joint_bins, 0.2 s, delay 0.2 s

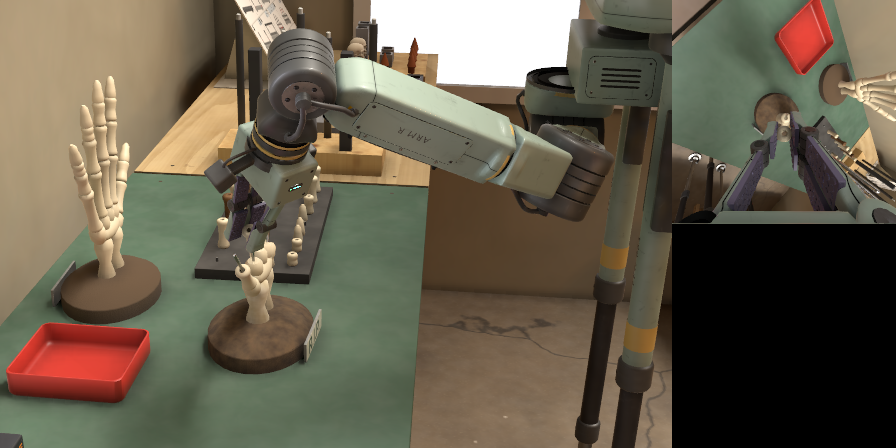R joints -89 101 68 63 62 104 -34, 623 431 1022, 31 -36 -88, 68 -57 47, 14. Torso joints 587. Base. Camera 386 1456 1491, 12 -91 -40, -99 -14 1

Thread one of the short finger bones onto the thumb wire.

135 128 130 117 131 128 133 18 128 128 128 128
